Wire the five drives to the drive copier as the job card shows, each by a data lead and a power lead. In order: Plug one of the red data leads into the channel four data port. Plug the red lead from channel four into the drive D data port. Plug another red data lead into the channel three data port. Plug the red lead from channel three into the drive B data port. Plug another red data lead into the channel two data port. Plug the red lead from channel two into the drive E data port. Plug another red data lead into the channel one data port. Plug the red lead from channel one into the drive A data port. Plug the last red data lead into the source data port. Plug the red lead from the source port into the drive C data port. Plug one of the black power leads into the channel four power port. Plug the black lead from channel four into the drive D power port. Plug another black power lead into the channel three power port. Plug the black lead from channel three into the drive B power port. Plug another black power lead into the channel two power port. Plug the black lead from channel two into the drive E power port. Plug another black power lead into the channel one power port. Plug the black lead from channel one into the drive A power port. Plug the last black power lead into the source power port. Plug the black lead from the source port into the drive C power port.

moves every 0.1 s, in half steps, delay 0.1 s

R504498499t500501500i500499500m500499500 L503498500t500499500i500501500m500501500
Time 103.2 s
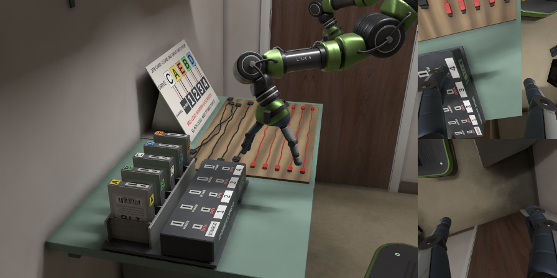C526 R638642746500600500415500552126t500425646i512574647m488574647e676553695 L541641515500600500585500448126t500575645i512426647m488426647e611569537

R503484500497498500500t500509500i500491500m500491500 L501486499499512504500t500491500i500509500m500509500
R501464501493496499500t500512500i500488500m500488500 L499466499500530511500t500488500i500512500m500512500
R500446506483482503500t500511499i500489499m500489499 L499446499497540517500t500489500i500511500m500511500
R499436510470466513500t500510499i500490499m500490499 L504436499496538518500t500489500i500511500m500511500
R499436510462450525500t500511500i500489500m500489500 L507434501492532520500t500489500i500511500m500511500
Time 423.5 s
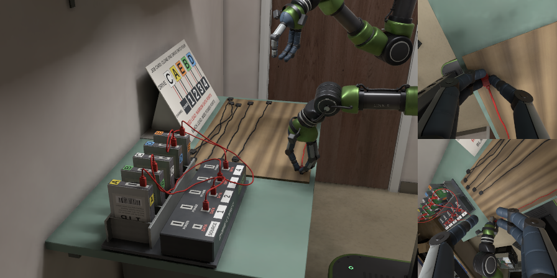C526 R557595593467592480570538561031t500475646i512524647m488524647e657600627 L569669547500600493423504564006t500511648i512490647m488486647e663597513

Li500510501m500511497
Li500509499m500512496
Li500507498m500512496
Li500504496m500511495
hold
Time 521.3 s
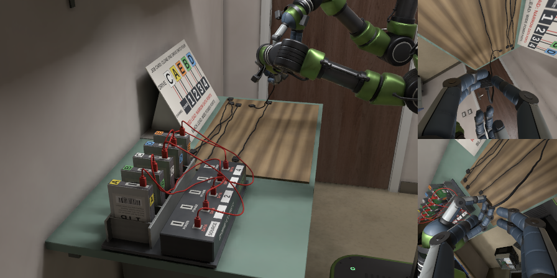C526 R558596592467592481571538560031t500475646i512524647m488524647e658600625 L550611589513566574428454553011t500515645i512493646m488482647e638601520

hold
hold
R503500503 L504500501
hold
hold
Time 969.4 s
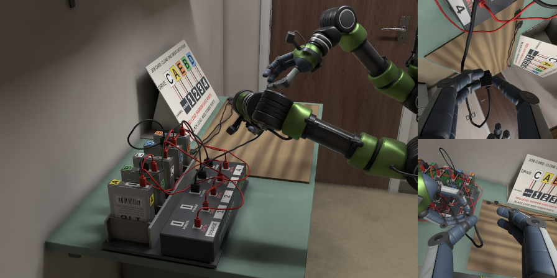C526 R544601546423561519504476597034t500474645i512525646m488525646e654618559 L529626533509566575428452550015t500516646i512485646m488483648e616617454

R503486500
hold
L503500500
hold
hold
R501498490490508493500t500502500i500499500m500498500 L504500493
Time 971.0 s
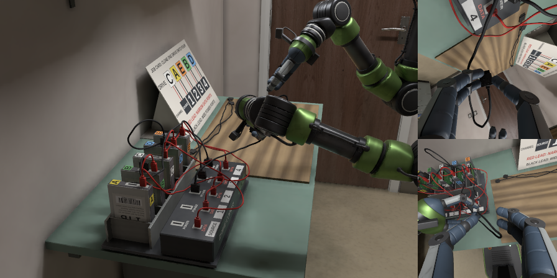C526 R544601536445583509534513593032t500475645i512524647m488524646e643617558 L531627526511566575428453552015t500516646i512485646m488483648e618618453

R497510475463528481500 L508500480500502497500
R497514477463528481500 L508502480
R495516479463528481500 L507500482499502499500
R494518480463528481500 L505500486
R491518480464528482500 L506500491
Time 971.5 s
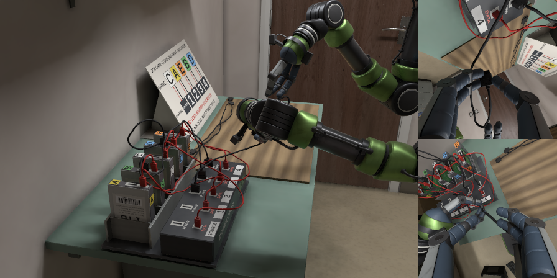C526 R544604531458591495554529579032t500475645i512524647m488524646e640617557 L532627522512566574428454553015t500516646i512485646m488483648e620618453

R491518483464526482500
R490520485469524483500
R491520486477516489500
R493520485
R494518486
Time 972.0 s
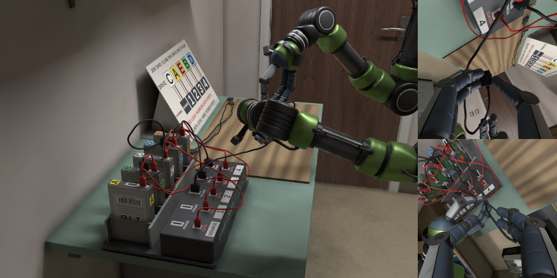C526 R541608528467592482570537561032t500475645i512524647m488524646e639617557 L532627521513566574429454553015t500516646i512485646m488483648e620618453

R494516486
R494516489
R494514489
hold
hold
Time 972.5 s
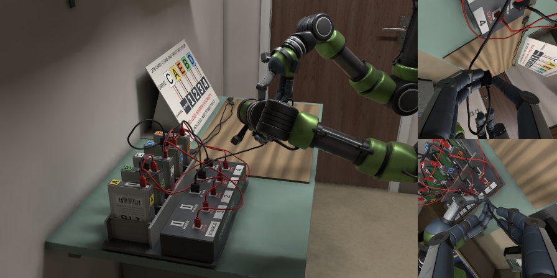C526 R540612525467592481570538560032t500475645i512524647m488524646e640617557 L532627521513566574429454553015t500516646i512485646m488483648e620618453

R501500499
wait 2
R499514499
R494530497499500499500
R490542496
R489546497
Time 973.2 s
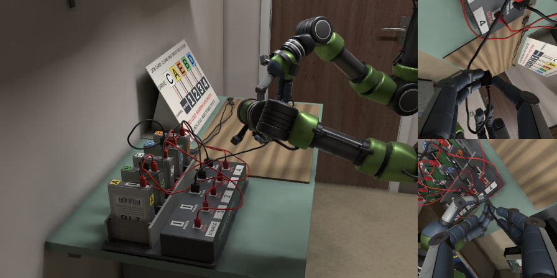C526 R539615524467592481570538560032t500475645i512524647m488524646e641617557 L532627521513566574429454553015t500516646i512485646m488483648e620618453

R487546496
R489546497
R490542496
R491534497500500500500
R494524497
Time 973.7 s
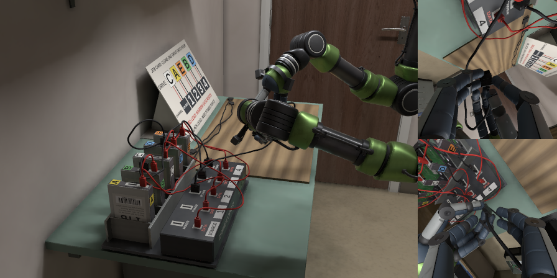C526 R536623524467593480570537560032t500475645i512524647m488524646e643617558 L532627521513566574429454553015t500516646i512485646m488483648e620618453

R497516497
hold
hold
hold
hold
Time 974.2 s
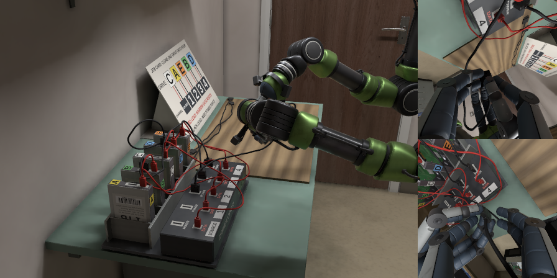C526 R535627523468593480570537560032t500475645i512524647m488524646e643617558 L532627521513566574429454553015t500516646i512485646m488483648e620618453

R501498499
R500498497
hold
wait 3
Rt500519499i500481498m500519500
Rt500528493i500473489
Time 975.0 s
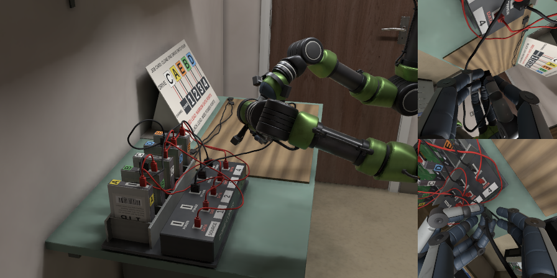C526 R535627523468593480570537560032t500475645i512524647m488524646e643617558 L532627521513566574429454553015t500516646i512485646m488483648e620618453

Rt500526492i500474488m500515500
Rt500518493i500480488
R503498500t500526486i500476485
Rt500529483
Ri500475484
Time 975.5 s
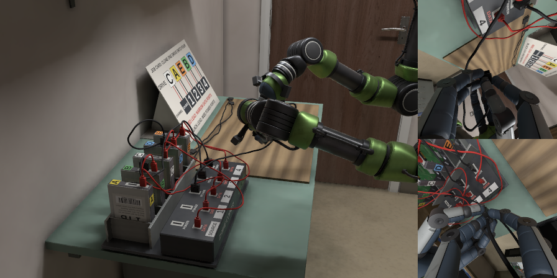C526 R535627523468593480570538560014t500495643i512510643m488542647e643617558 L532627522513566574429454553015t500516645i512485646m488483648e620618452

Rt500525484i500473483 L500498497
hold
Rt500524485
hold
hold
L499498496t500500501m500501499
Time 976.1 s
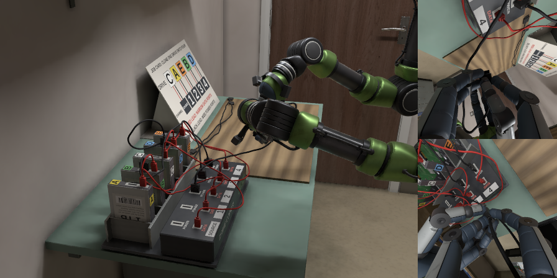C526 R535627522467592480570538560013t500497643i512511643m488542647e643617558 L532628522513566574429454553015t500516645i512485646m488483648e620618452

L497498492t500501500m500501500
L494498483t500501500i500498500m500499500
L490500476t500503500i500497500m500498500
L488502472t500504500i500495500m500497500
L488502469t500508500i500492500m500493499
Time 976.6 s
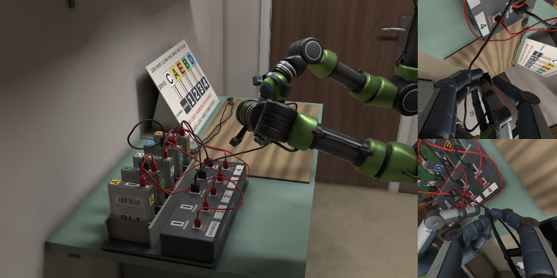C526 R535627523468593480570537560011t500499642i512513644m488542647e643617558 L531628519513566574429454553019t500518646i512483646m488480648e620618453

L488502469t500515500i500485500m500486499
L488502469t500521500i500478500m500480499
L488502469t500518500i500481500m500483499
L490502470
L493502479
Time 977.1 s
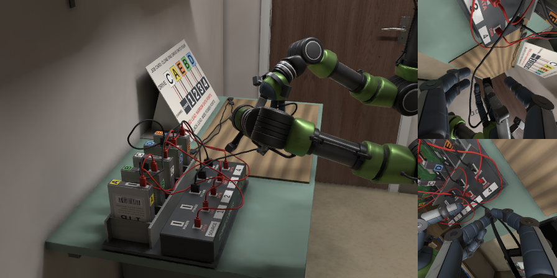C526 R535627523468593480570537560011t500499642i512513644m488542647e643617558 L528628512513566574429454553064t500541646i512460647m488460647e618618453

hold
hold
hold
hold
R476484522503506489500 L503466500t500492500i500509500m500509500
R447468540504508479500 L501436496t500488500i500512500m500512500
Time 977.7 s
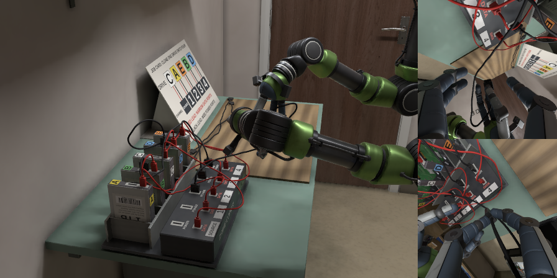C526 R535627523468593480570537560011t500499642i512513644m488542647e643617558 L527629510513566574429454553069t500543646i512458646m488457647e617618453

R419450549504510470500 L490424482496498501500t500488500i500512500m500512500
R404442544501508465500 L478434468493494504500t500488500i500512500m500512500
R399436533498504462500 L466448464492492509500t500487500i500512500m500512500
R398432521497502463500 L457460469494492511500t500494500i500511500m500512500
R400430511495500462500 L449466478496492513500t500494500i500505500m500505500
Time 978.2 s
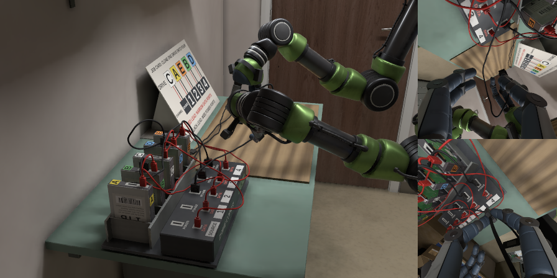C526 R520619530485597483579522557011t500499642i512513644m488542647e617612556 L524617507510568573428454553034t500526646i512475647m488474647e612617453

R402432506495500465500 L443472487500492514500t500498499i500501500m500501500
R404438504497502466500 L440476492500492514500t500490497i500505498m500505498
R407446504497504469500 L441480495502492516500t500498500i500502500m500502500
R411456503500504475500 L441480498503492514500t500493498i500506499m500506499
R415468504501506479500 L442482499503492514500t500503501i500500501m500500501
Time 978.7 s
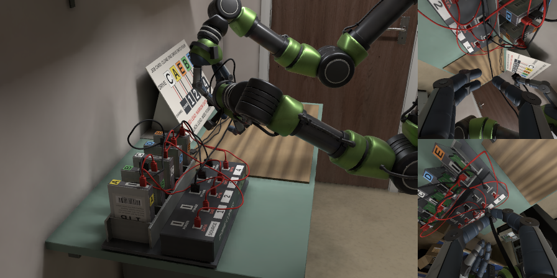C526 R500607532511597480583503556011t500499642i512513644m488542647e586592556 L512611503499569572430448549017t500516644i512482646m488482646e604616453

R418480504505506486500 L442480499503492514500
R421490507511504491500 L442482499503492514500
R422498508520500497500 L439480499503492514500
R429508509527496501500 L439480499503492514500
R445530508531492505500 L438480501503492514500
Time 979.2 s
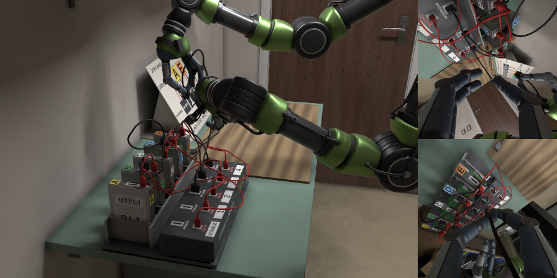C526 R483603533521596484584490553011t500499642i512513644m488542647e569571555 L499608503489567573433441544020t500519645i512483647m488483647e597615453

R463552506530490507500 L443482501502492513500
R483568503521492507500 L452484501502492513500
R494570503 L465488502
R501550504 L479490502500496506500
hold
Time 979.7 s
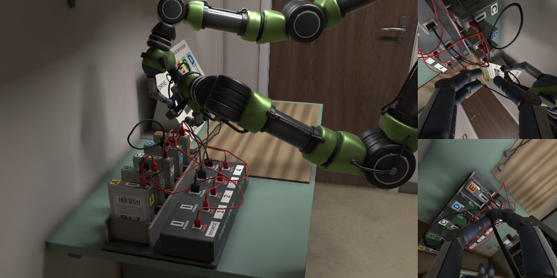C526 R475613534520598501582483555011t500499642i512513644m488542647e564562551 L487605503480565574436434540020t500519645i512483647m488483647e590613453

hold
hold
hold
hold
hold
hold
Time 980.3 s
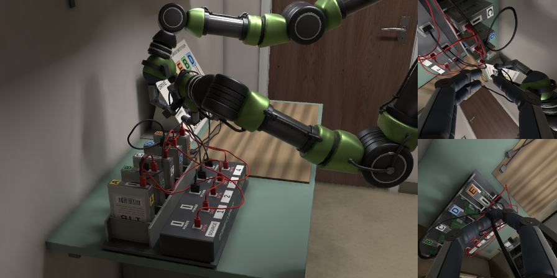C526 R474616535519598502582483555011t500499642i512513644m488542647e565563551 L486604503479564573436434539020t500519645i512483647m488483647e590612453

R506498503
hold
hold
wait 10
R504514501
R503528503
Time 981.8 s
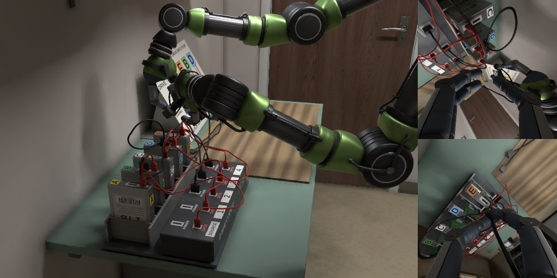C526 R475616535519598502582483555011t500499642i512513644m488542647e565563551 L486604503479564573436434539020t500519645i512483647m488483647e590612453

R503542503
R503542503
R503536503
R506528503
R504520501
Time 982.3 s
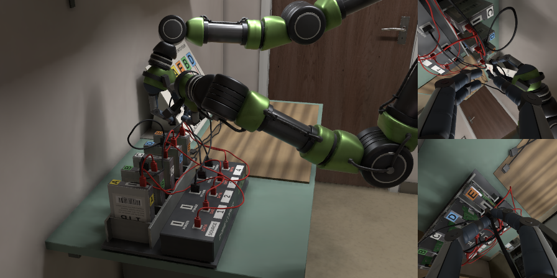C526 R474624535519598502582483555011t500499642i512513644m488542647e565563551 L486604503479564573436434539020t500519645i512483647m488483647e590612453

R506516503
R504510501
hold
hold
hold
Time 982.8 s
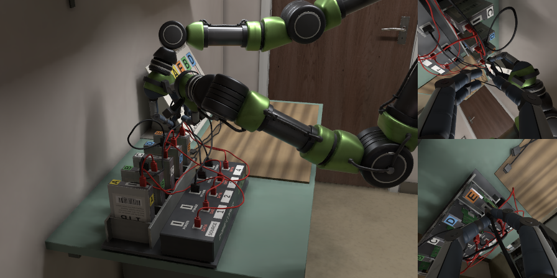C526 R474627535519598502582483555011t500499642i512513644m488542647e565562551 L486604503479564573436434539020t500519645i512483647m488483647e590612453

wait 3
L503498503
hold
hold
R507502501
R508506500
R507512498
R507512498500498500500
R507512498
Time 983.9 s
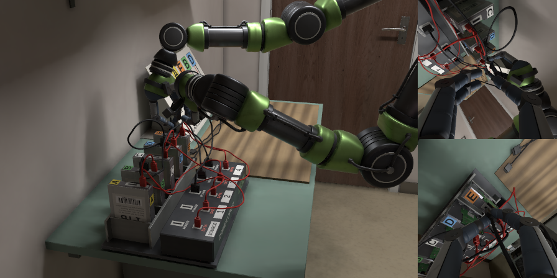C526 R475629535519598502582483555011t500499642i512513644m488542647e565563551 L486604503479564573436434539020t500519645i512483647m488483647e590612453

R506510500
hold
hold
hold
hold
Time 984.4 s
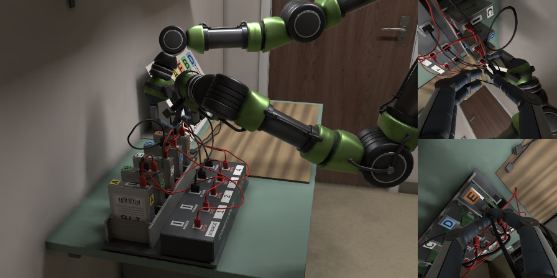C526 R475630534519598502581483556011t500500642i512513644m488542647e564561551 L486604503479564573436434539020t500519645i512483647m488483647e590612453

hold
R506502503
hold
hold
R504500501
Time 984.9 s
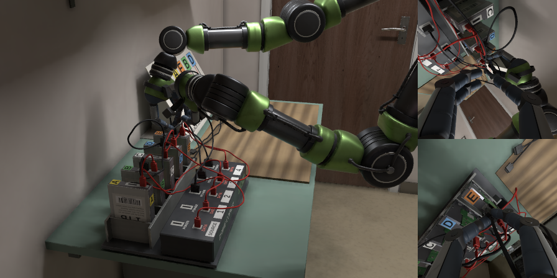C526 R475630534519598502581483556011t500500642i512514644m488542647e564561551 L486604503479564573436434539020t500519645i512483647m488483647e590612453

hold
R503498503
R503498503
R501498504
hold
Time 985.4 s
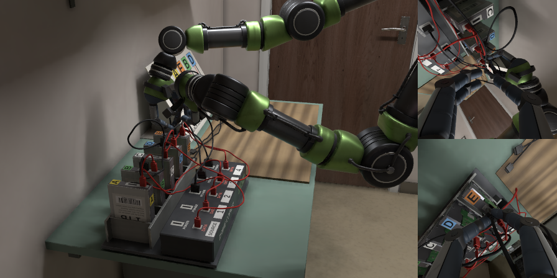C526 R474630535519598502581483556011t500500642i512514644m488542647e564560551 L486604503479564573436434539020t500519645i512483647m488483647e590612453

R503500503
R503502503
R504504501499500501500
R504506501
R507508501502500510500
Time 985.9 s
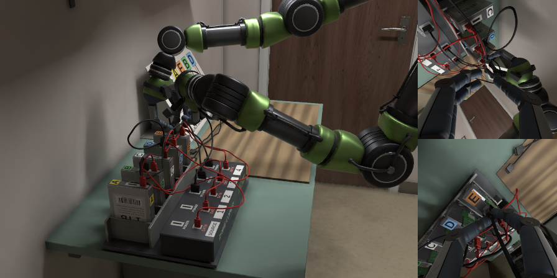C526 R474630535519598502581483556010t500501642i512515644m488542647e563558551 L486604503479564573436434539020t500519645i512483647m488483647e590612453

R511510500503500517500
R516512498506500525500
R520514497509500531500
R520518497507500527500
R516520498
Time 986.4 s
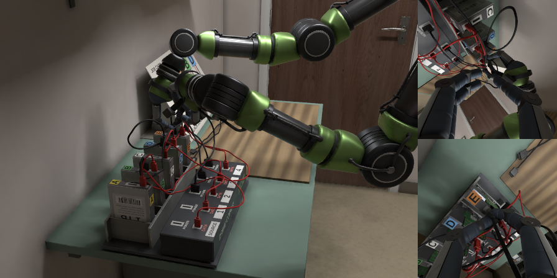C526 R475631534505600505583493555010t500501641i512515644m488542647e571574551 L486604503479564573436434539020t500519645i512483647m488483647e589612453

R511524500502500507500
R507526501
R507528501500500497500
R507530501497500492500
R507528501496500487500
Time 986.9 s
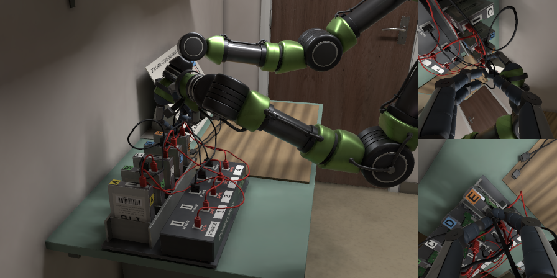C526 R475632534500600507583496555010t500502641i512515643m488542647e576580550 L486604503479564573436434539020t500519645i512483647m488483647e589612453

R509526503496500482500
R510526501496500485500
R511526503496500487500
hold
hold
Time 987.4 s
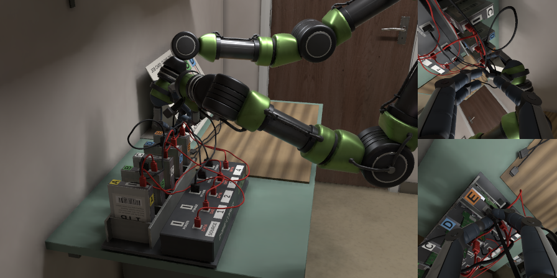C526 R475633534507600505583491556010t500502640i512516643m488542647e572575550 L486604503478564573436434539020t500519645i512483647m488483647e589612453

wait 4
L500500503
hold
hold
R511518503
R511512503
R511508503
R511502503
R511496503
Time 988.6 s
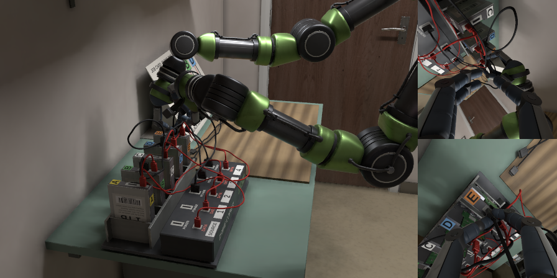C526 R475632534508600505583490556010t500502641i512515643m488542647e571575550 L486604503479564573436434539020t500519645i512483647m488483647e589612453

R511492503
R510492501
R510492501
hold
hold
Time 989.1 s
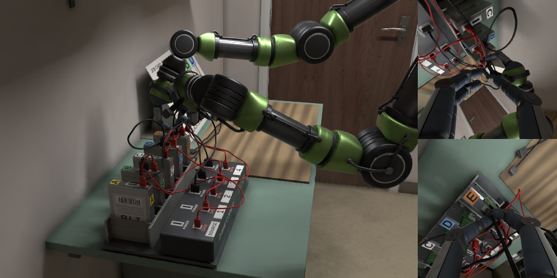C526 R475632534509600504582490556010t500501642i512515644m488542647e572576551 L485605503479564573436434539020t500519645i512483647m488483647e590612453

hold
hold
L507498501
L507496501
L507496501
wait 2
R508496500t500503496i500492498m500480500
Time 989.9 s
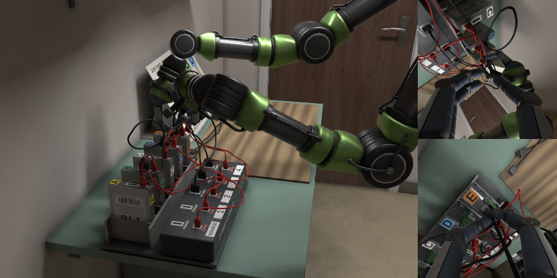C526 R475632534509600504582490556011t500500642i512514644m488542647e572576551 L486604503479564573436434539020t500519645i512483647m488483647e590613453

R508498500t500464503i500520503m500489500
Rt500448501i500533502m500501500
Rt500449499i500538501m500512499
Rt500480500i500517500m500512499
R501498501t500500501i500502500m500506500
